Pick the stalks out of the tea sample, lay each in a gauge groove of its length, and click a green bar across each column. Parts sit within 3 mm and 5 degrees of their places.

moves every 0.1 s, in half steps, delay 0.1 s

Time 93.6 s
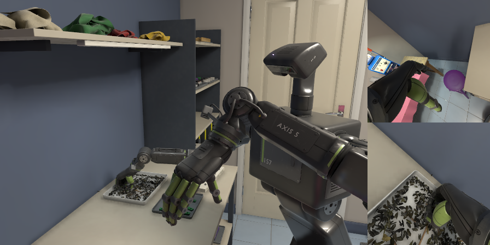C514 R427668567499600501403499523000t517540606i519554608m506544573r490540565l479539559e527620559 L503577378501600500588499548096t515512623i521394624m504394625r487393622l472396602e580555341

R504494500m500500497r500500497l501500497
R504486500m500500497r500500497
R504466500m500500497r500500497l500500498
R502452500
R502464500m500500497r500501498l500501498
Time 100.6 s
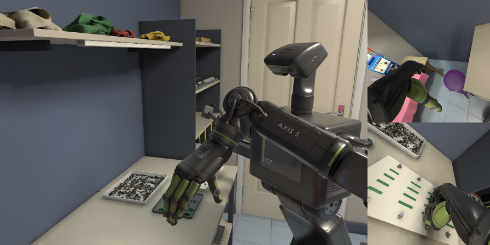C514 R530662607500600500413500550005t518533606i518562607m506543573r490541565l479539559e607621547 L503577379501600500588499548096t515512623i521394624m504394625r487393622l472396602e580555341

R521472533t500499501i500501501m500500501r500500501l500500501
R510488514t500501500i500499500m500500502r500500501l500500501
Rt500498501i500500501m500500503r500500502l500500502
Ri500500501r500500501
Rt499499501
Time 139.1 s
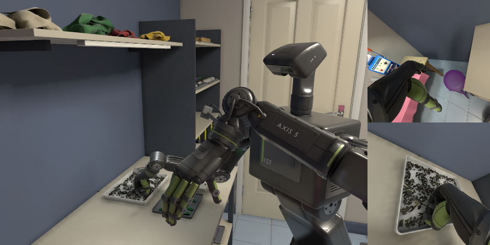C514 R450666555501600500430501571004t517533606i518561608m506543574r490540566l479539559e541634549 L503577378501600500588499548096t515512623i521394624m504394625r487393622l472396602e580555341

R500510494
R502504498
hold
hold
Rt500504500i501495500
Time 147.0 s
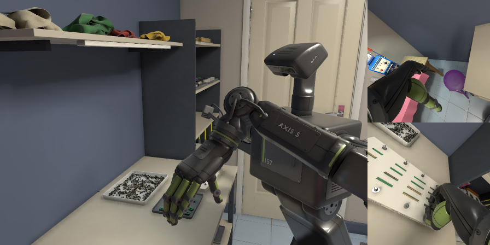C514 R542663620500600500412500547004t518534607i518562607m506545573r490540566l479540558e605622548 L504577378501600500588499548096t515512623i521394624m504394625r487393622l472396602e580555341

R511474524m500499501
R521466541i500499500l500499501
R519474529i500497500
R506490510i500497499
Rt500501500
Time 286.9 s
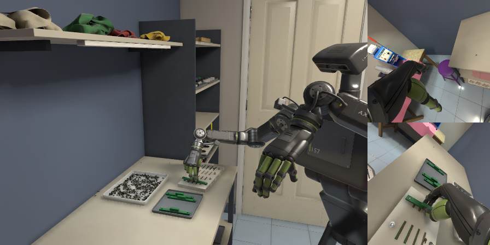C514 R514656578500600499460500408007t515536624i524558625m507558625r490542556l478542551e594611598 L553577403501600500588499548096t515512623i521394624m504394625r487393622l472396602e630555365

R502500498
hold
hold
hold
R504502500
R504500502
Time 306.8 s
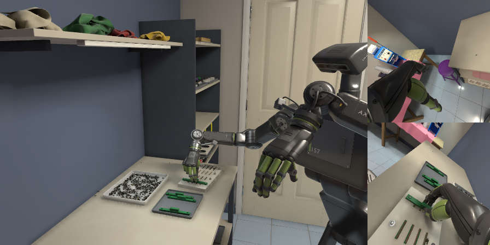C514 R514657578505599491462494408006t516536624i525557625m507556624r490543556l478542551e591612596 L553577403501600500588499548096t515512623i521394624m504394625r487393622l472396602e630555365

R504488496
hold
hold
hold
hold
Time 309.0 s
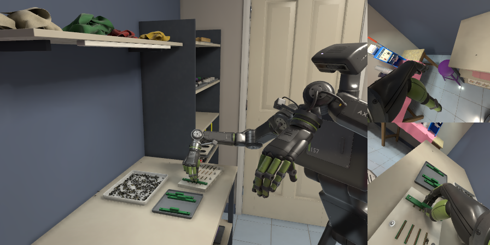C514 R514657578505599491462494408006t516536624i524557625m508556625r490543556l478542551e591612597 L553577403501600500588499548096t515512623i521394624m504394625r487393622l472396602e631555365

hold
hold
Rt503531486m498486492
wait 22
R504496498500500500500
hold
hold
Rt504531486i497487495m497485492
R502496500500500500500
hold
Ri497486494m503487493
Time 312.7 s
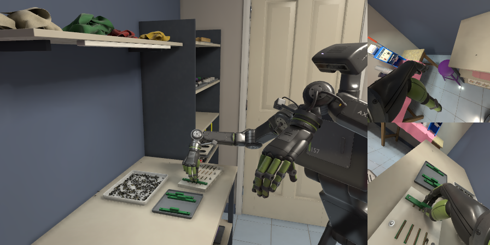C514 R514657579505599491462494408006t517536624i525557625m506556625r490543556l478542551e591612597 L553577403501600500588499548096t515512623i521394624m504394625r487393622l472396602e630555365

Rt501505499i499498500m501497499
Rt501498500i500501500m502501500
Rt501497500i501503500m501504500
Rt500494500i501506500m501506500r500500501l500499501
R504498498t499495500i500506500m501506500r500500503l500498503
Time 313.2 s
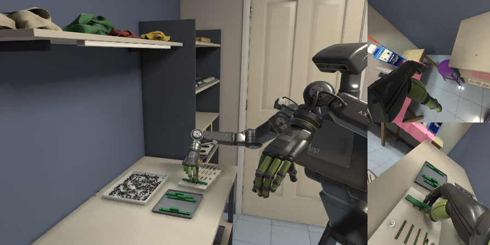C514 R514657578505599491462494408012t517533625i525560625m506559625r490543556l478542551e591612597 L553577403501600500588499548096t515512623i521394624m504394625r487393622l472396602e631555365

Rt499497500i499503500m500503500r500497505l501498505
Rt499500500r500498506l500499503
R500490498r500499503l501498503
R498464488500498502500r500500502l501498503
R489446470r500500502
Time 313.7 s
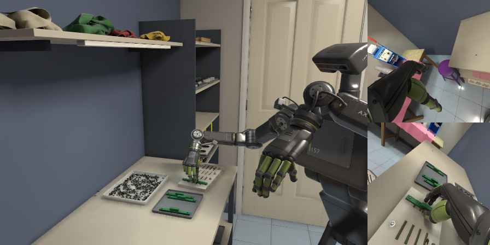C514 R514655578505600491462494408019t516529625i524564625m506564625r490540562l478539556e591611597 L553577403501600500588499548096t515512623i521394624m504394625r487393622l472396602e630555365

R472460439502496502500
R455480411504494502500r500500502l500500501
R449492399504494502500r500500502
R449496399504496504500r500500502l500501501
R449496399504496504500
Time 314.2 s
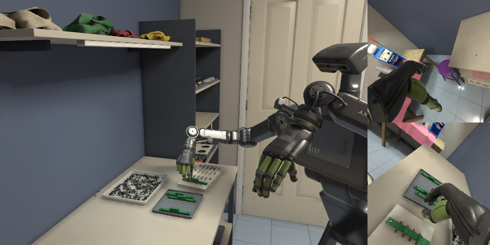C514 R505649561504600494466496406019t516529625i524564625m506564625r490540565l479538558e581609594 L553577403501600500588499548096t515512623i521394624m504394625r487393622l472396602e630555365

R449496399502496504500l500501501
R449496399502494504500
R451496399504494504500
R451496401504496506500
R457500411502496506500
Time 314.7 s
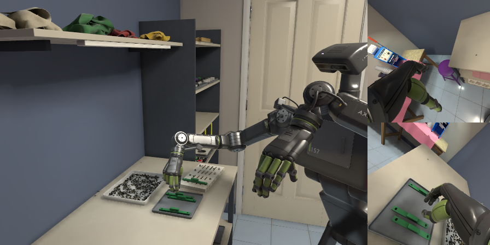C514 R489649532502600499471500404019t516529625i524564625m506564625r490540566l479539559e561611577 L553577403501600500588499548096t515512623i521394624m504394625r487393622l472396602e630554365

R468502431502496504500
R481504457
R493502480
hold
hold
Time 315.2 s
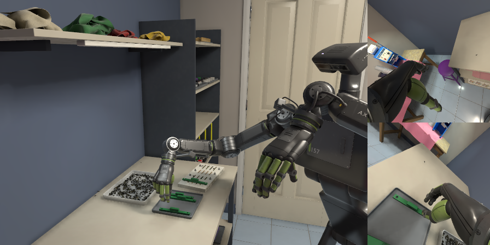C514 R482650519500600500473500404019t516529625i524564625m506564625r490540566l479539559e555612568 L553577403501600500588499548096t515512623i521394624m504394625r487393622l472396602e630554365

hold
R518514497
R534530495498502500500
R538538495
R532536497500502502500
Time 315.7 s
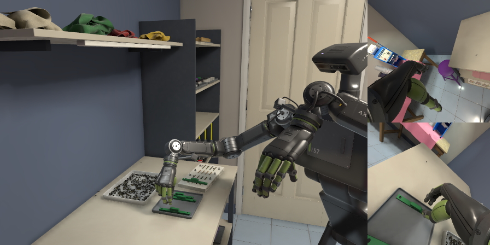C514 R486654518500600500472500404019t516529625i524564625m506564625r490540566l479539559e558614570 L553577403501600500588499548096t515512623i521394624m504394625r487393622l472396602e630554365

R522532495
R512526496
R506514498
hold
hold
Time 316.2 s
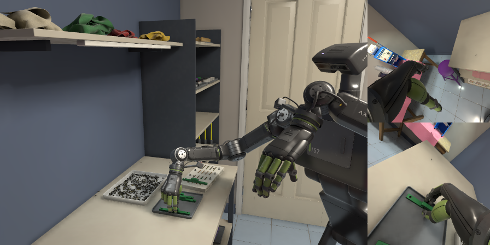C514 R490662518499600500471500404019t516529625i524564625m506564625r490540566l479539559e563618572 L553577403501600500588499548096t515512623i521394624m504394625r487393622l472396602e630554365

Rt499506500i500495500m500496501
hold
Rt500506500i500494500m500495500
Rt500506500i500494500m500494500
Rt500502499i499499499m500499499
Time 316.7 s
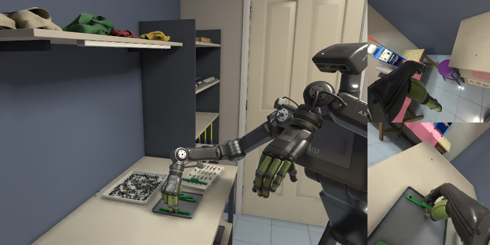C514 R490662518499600500471500404010t515534625i524559626m506560626r490540566l479539559e563618572 L553577403501600500588499548096t515512623i521394624m504394625r487393622l472396602e630554365

Rt501507497i499497498m500497498r500500499
Rt501513495i498495498m500495497r500500497l500500497
Rt502516495i499493498m500493497l501500497
Ri499492498r500500497
R502490500i499492497r500500497l501501498
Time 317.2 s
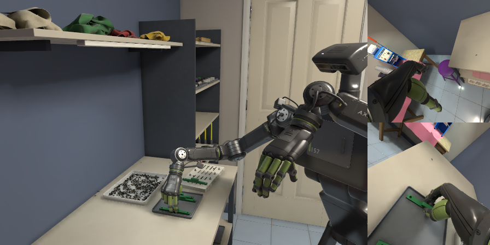C514 R490662518499600500471500404007t515537624i524559626m507559625r490540563l479539557e563618572 L553577403501600500588499548096t515512623i521394624m504394625r487393622l472396602e630554365

R502478498t501513495l501500498
R502462498r500500497l500500498
R502452500t501514495r500500497l500500498
R502464500
Rr500501498l500501498
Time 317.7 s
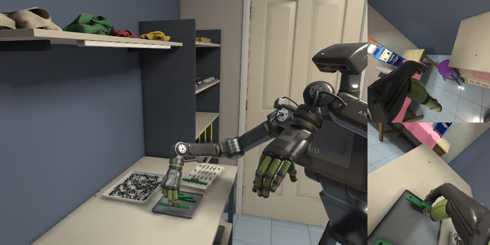C514 R490654518499600500471500404007t515537624i524558625m507559625r491540559l479540554e562616573 L553577403501600500588499548096t515512623i521394624m504394625r487393622l472396602e630554365

hold
hold
R511482518500502498500m499492497r499501499l500501499
R519468539500504498500
R528470567500504500500
R538480585500506500500t502514496r500501499
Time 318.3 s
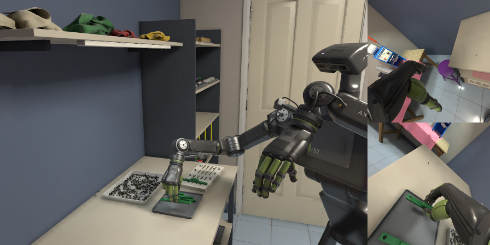C514 R492651522500600500470500405007t515536624i524558625m507559626r490542557l478541552e563614577 L553577403501600500588499548096t515512623i521394624m504394625r487393622l472396602e630554365

R541488595500506500500
R541494595500506498500
R541498595500506498500
R541500595500506500500
R543500595502506500500
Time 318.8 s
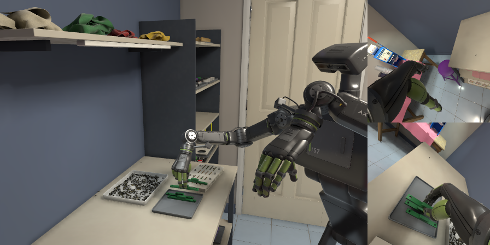C514 R502648546500600499465499406007t515536625i524558625m506559626r490542556l478541551e578608593 L553577403501600500588499548096t515512623i521394624m504394625r487393622l472396602e631555365

R543498595502506498500
R543498595500506498500
R543500595500506498500
R543502595502506498500
R541502593502506498500
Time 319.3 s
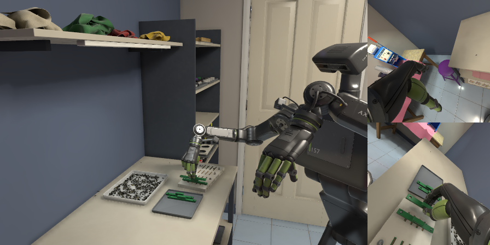C514 R513648572500600499459499409007t515536625i524558625m506559626r490542556l478541551e593608599 L553577403501600500588499548096t515512623i521394624m504394625r487393622l472396602e630555365

R541504591502506500500
R538510581500506500500
R526522553
R513530524
R504520504
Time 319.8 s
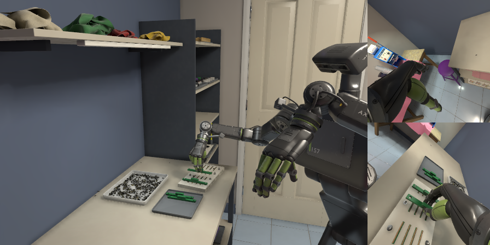C514 R522651594500600499455499411007t515536625i524558625m506559626r490542556l478541551e601609600 L553577403501600500588499548096t515512623i521394624m504394625r487393622l472396602e630555365

hold
hold
hold
hold
hold
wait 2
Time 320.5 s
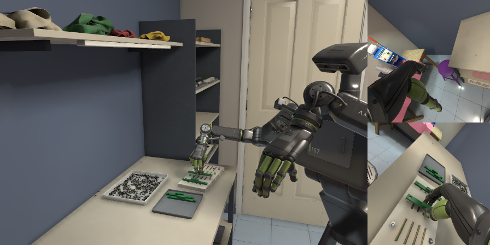C514 R522653594500600499455500411007t515536625i524558625m506559626r490542556l478541551e601610600 L553577403501600500588499548096t515512623i521394624m504394625r487393622l472396602e630555365

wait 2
R504500498500500504500
R506502496500498508500
R506504496
R504504498502498504500
R502504500
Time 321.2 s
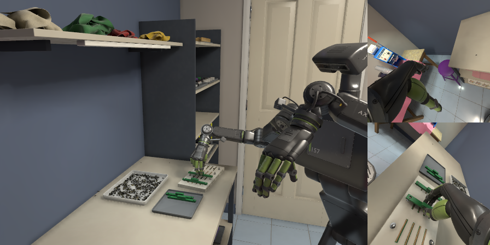C514 R522655594496600500456498410007t515536625i524558625m506559626r490542556l478541551e603612599 L553577403501600500588499548096t515512623i521394624m504394625r487393622l472396602e630555365

R502506500
R502506500
R502506498
R502506498
R502506500
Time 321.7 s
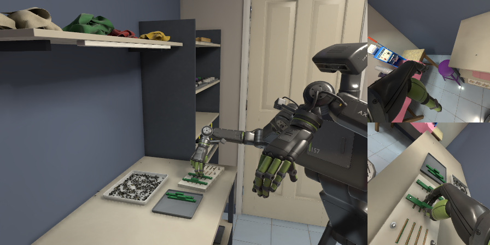C514 R522657594496600500456498410007t515536625i524558625m506558626r490542556l478541551e603612599 L553577403501600500588499548096t515512623i521394624m504394625r487393622l472396602e630555365

R502498500
hold
R502498500
hold
hold
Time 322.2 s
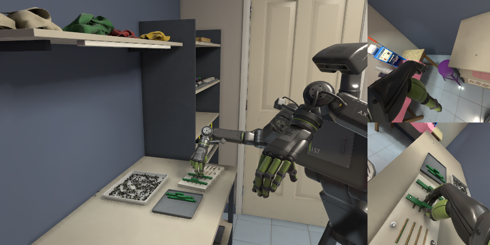C514 R522657594496600500456498410007t515536625i524558625m506558626r490542556l478541551e603612599 L553577403501600500588499548096t515512623i521394624m504394625r487393622l472396602e630555365

hold
hold
hold
hold
Rt503515495m499492496r500501499
R504502498t504524490i498489496m499488494r500501500
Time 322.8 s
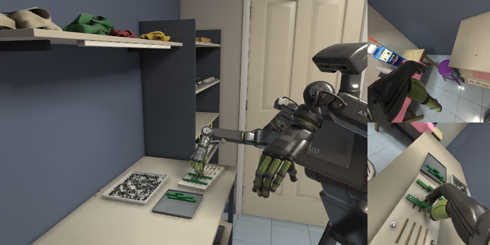C514 R522657594496600500456498410007t515536625i524558625m506558626r490542556l478541551e603612599 L553577403501600500588499548096t515512623i521394624m504394625r487393622l472396602e630555365

R504506498t505530486i497486495m499485492
R504508498
R504512500t504530486i497485494m499484492
R502516500
R504520500
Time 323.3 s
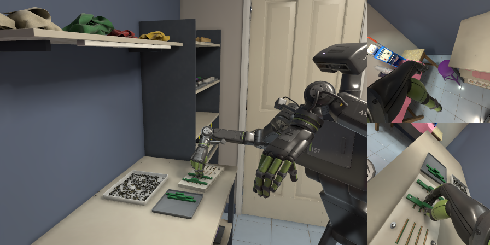C514 R522657594495600500457498410006t515537624i524558625m507558625r490543556l478541551e603613599 L554577403501600500588499548096t515512623i521394624m504394625r487393622l472396602e630555365

R504524500
R504526498m498486493
R502500500
R502498500500500498500
hold
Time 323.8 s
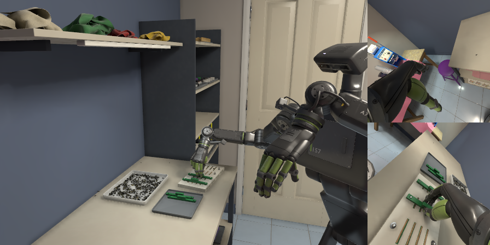C514 R522657594496600500456498410006t515537624i524558625m507558625r490543556l478541551e603613599 L554577403501600500588499548096t515512623i521394624m504394625r487393622l472396602e630555365

hold
hold
hold
R504496498
R504490498
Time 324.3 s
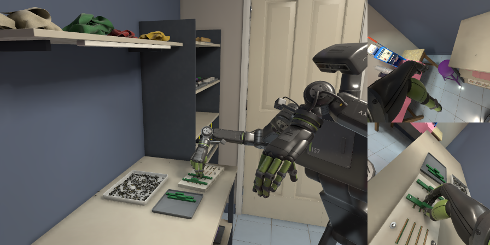C514 R522657594495600500456498410006t515537624i524558625m507558625r490543556l478541551e603613599 L553577403501600500588499548096t515512623i521394624m504394625r487393622l472396602e630555365

hold
hold
R504490498500500500500
hold
hold
hold
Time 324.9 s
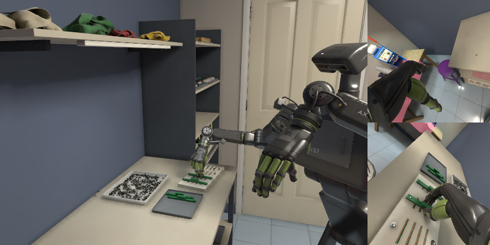C514 R522657594496600500456498410006t515537624i524558625m507558625r490543556l478541551e603613599 L553577403501600500588499548096t515512623i521394624m504394625r487393622l472396602e631555365

hold
R504496498
hold
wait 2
R502496500
Rm498485492
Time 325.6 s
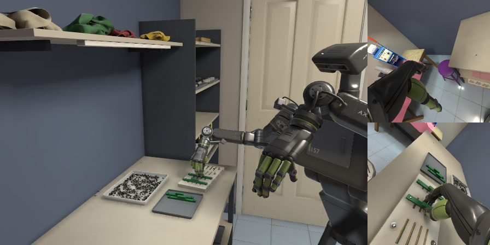C514 R522657594496600500456498410006t515537624i524558625m507558625r490543556l478541551e603613599 L553577403501600500588499548096t515512623i521394624m504394625r487393622l472396602e631555365

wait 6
Rt503526489i497487495m498487493r500500499
Rt501511496i499495498m499494497
Rt500499500i500501500m500501500r500500501
R502498500t500497500i500503500m501503500r500500501
Rt500496500i500504500m501504500
Rt500494500i500506500m500505500r500498502l500499501
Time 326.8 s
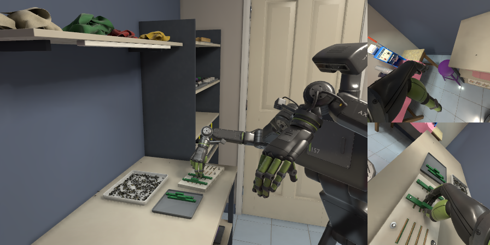C514 R522657594496600500456498410011t515534624i524560625m507560625r490543557l478541551e603613599 L553577403501600500588499548096t515512623i521394624m504394625r487393622l472396602e630555365

Rt500496500i500503500m499503500r500498504l500498505
Ri499501500r500499503
R502494498r500499506l500499503
R498474492l500500502
R492450484500498500500r500499504
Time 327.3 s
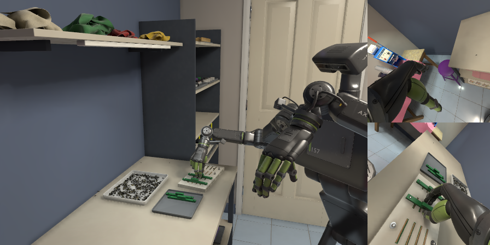C514 R522655594496600500456498410019t515530624i524564625m506564625r490540564l478539556e603612599 L553577403501600500588499548096t515512623i521394624m504394625r487393622l472396602e630555365

R469454461500496498500l501500502
R444474434500494498500r500500501
R430490418500494498500l500500502
R428496416500494498500l500500502
R428496416498494498500l500500501
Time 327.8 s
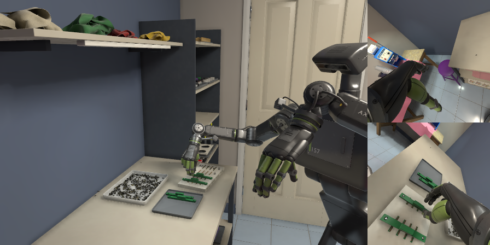C514 R509649579498600500460499408019t515530624i524564625m506564625r490540566l478539559e592609599 L553577403501600500588499548096t515512623i521394624m504394625r487393622l472396602e630555365

R430496416498494500500
R432496418500494500500
R434496420500494500500
R446498436
R463504453498496502500
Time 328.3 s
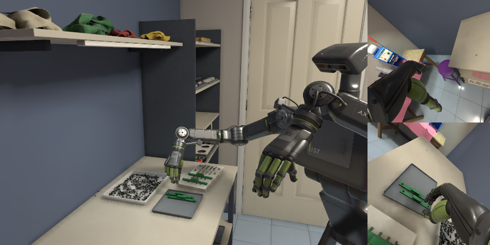C514 R490649558500600500466500406019t515530624i524564625m506564625r490540566l479539560e571605590 L553577403501600500588499548096t515512623i521394624m504394625r487393622l472396602e631555365

R483504472
hold
hold
hold
hold
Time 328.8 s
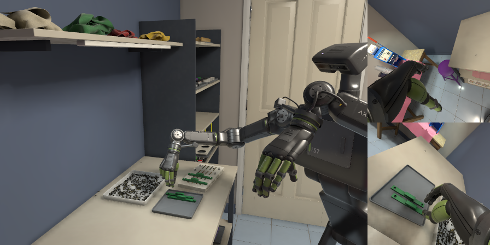C514 R487650553500600499467499406019t515530624i524564625m506564625r490540566l479539560e565607585 L553577403501600500588499548096t515512623i521394624m504394625r487393622l472396602e631554365

R512512502502502500500
R522528503
R524534503
R518532503
R510528502
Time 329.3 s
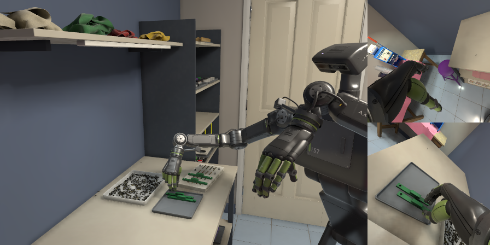C514 R490657554500600500466500406019t515530624i524564625m506564625r490540566l479539560e569609587 L553577403501600500588499548096t515512623i521394624m504394625r487393622l472396602e631555365

R506522500
R504518498
R504520500
hold
R502500500
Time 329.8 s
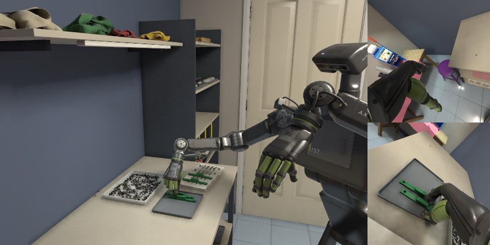C514 R491663554500600500466500406019t515530624i524564625m506564625r490540566l479539560e570611585 L553577403501600500588499548096t515512623i521394624m504394625r487393622l472396602e630555365

R504496506
R506496510
R508498512
R508498514
R506496514
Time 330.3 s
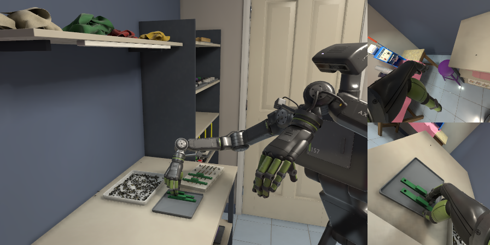C514 R492663556500600500466500406018t515531624i524564625m506564625r490540566l479539560e570611586 L553577403501600500588499548096t515512623i521394624m504394625r487393622l472396602e631555365

R506496512
R504492504
R502484498
R502472496e496484508
R502464496
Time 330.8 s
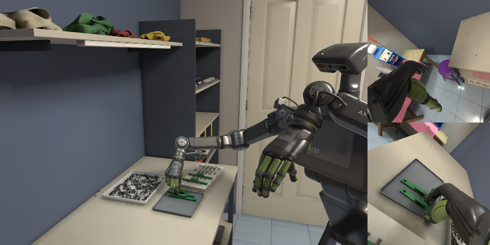C514 R492661558500600500466500406019t515530624i523564625m506564625r490540566l479539560e571610587 L553577403501600500588499548096t515512623i521394624m504394625r487393622l472396602e631555365

R494462498
R484464498
R482468499
R486474498
R494484500
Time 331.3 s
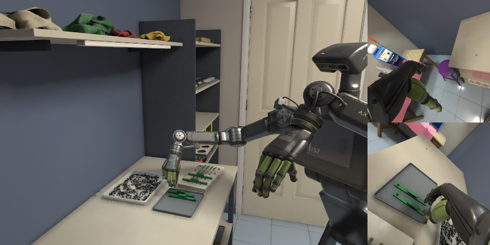C514 R488652557500600500466500406019t515530624i523564625m506564625r490540566l479539560e568606588 L553577403501600500588499548096t515512623i521394624m504394625r487393622l472396602e631554365

R500492500
hold
hold
R522510497500506500500
R542524495500510498500
R546532493500510500500
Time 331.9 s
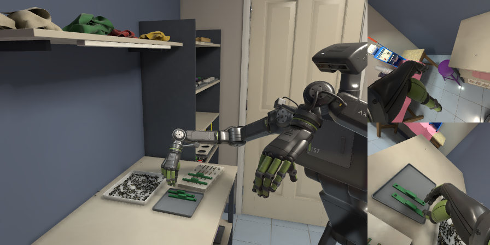C514 R489652557500600500465500407019t515530624i523564625m506564625r490540566l479539560e569606588 L553577403501600500588499548096t515512623i521394624m504394625r487393622l472396602e631554365

R540532493500508500500
R528532495500504500500
R514526496
R504514496
hold
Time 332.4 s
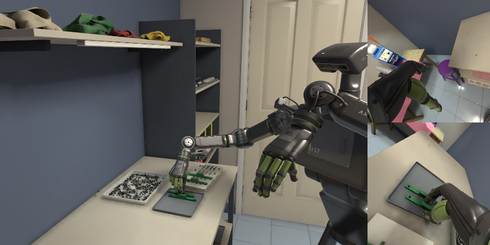C514 R498662556500600500459500409019t515530624i523564625m506564625r490540566l479539560e577610591 L553577403501600500588499548096t515512623i521394624m504394625r487393622l472396602e631554365

hold
R504496500t500505500i500495500m500495500
hold
Rt500505500i500495500m500495500
Rt500505500i500495500m500494500
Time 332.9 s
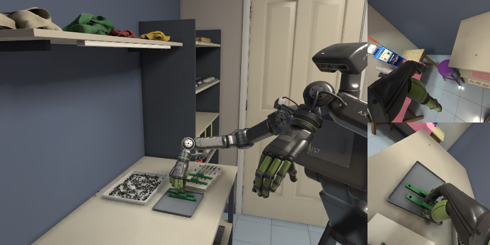C514 R497662556500600500459500409012t515533624i524560625m506560626r490540566l479539560e577610591 L553577403501600500588499548096t515512623i521394624m504394625r487393622l472396602e630554365

Rt500501500i500499500m500499500
Rt501506498i499497499m500497498l500500499
Rt501512496i499495498m499495497r500500497l500500497
Rt502515494i499493497m499493496l501500497
Rt501513495r500500497
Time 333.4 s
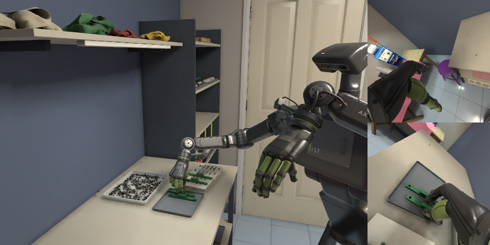C514 R497662556500600500459500409008t515535624i523558626m506559625r490540565l478539558e577610591 L553577403501600500588499548096t515512623i521394624m504394625r487393622l472396602e631554365

R504488498t501514496i499492498m500492497r500500497l501501498
R502478498i499492498l501501498
R502462500r500500497l500500498
R502452500t501514495r500500497l500500498
R504466500
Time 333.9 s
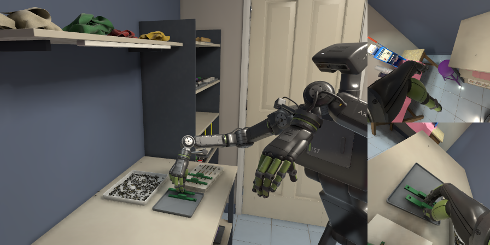C514 R497658556500600500459500409007t515536624i524558626m507558626r491540560l479540555e577608593 L553577403501600500588499548096t515512623i521394624m504394625r487393622l472396602e631554365

R504486500i498493497r499501498l500501498
hold
hold
R513482518r500501499l500501499
R525470539498502500500
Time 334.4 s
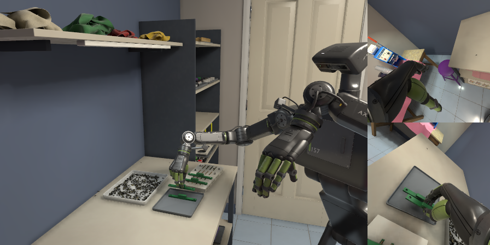C514 R498654556500600500459500409007t515536624i524558625m507558626r490541557l479541552e577607594 L553577403501600500588499548096t515512623i521394624m504394625r487393622l472396602e631554365

R540472563
R552482583500504500500r500501499l500500499
R557490588
R557496590500502500500
R555500590500502500500
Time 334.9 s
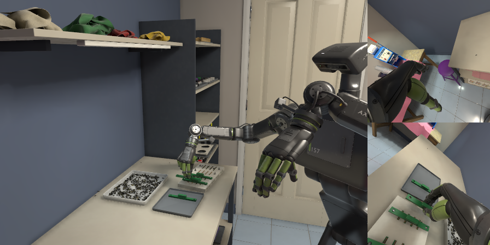C514 R508648573500600499457499410007t515536624i524558625m507558626r490542556l478542551e589606600 L553577403501600500588499548096t515512623i521394624m504394625r487393622l472396602e631554365

R557500590502504498500
R557500590
R557500590502502498500
R555502588500502500500
R550506579500502500500
